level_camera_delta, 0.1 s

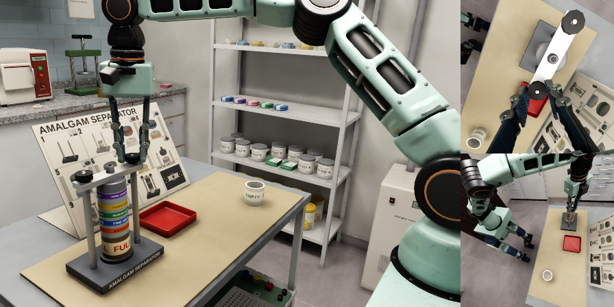R -197 248 692, -1 100 0, -99 -1 -13, 30. Base. Camera 502, 1 33 94, 100 -4 0

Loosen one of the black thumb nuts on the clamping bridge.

R501500499501441501495 B500500500
